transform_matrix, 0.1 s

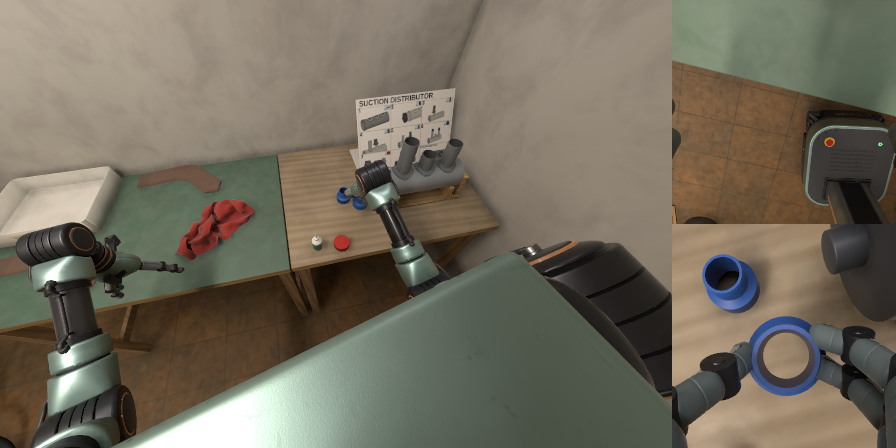R 553 -320 115, 46 -20 -87, -43 -90 -2, 31, tips 0 -24 144, 12 23 145, -12 24 146. L 520 351 119, 9 0 -100, 0 -100 0, 126, tips 0 75 145, 12 -74 147, -12 -74 147. Base. Head -24 56. Camera 118 -28 714, 51 -23 -83, -41 -91 0
right matrix: 0.782 -0.426 0.456 0.553 -0.379 -0.905 -0.195 -0.320 0.496 -0.020 -0.868 0.115; gripper: 0.031; thumb: 0.000 -0.024 0.144; index: 0.012 0.023 0.145; middle: -0.012 0.024 0.146
left matrix: 0.996 0.000 0.086 0.520 0.000 -1.000 -0.001 0.351 0.086 0.001 -0.996 0.119; gripper: 0.126; thumb: 0.000 0.075 0.145; index: 0.012 -0.074 0.147; middle: -0.012 -0.074 0.147
base: 0.000 0.000 0.000
head: -0.420 0.981

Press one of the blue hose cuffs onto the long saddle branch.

right matrix: 0.806 -0.356 0.473 0.566 -0.324 -0.934 -0.152 -0.344 0.496 -0.031 -0.868 0.170; gripper: 0.016; thumb: 0.000 0.005 0.132; index: 0.012 0.001 0.138; middle: -0.012 -0.001 0.137
left matrix: 0.996 0.000 0.086 0.520 0.000 -1.000 0.000 0.351 0.086 0.000 -0.996 0.120
